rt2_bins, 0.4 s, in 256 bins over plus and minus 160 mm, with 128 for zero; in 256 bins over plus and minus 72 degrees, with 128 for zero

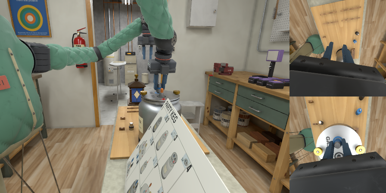R 649 224 1030, -6 25 -97, 96 26 0, 25. L 592 526 1144, -1 0 -100, 97 -26 0, 30. Base. Camera 598 -499 1189, -2 96 -27, 100 2 1

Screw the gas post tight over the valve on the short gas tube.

0 128 128 128 128 128 128 161 128 128 128 128 128 128 186 128 128 128
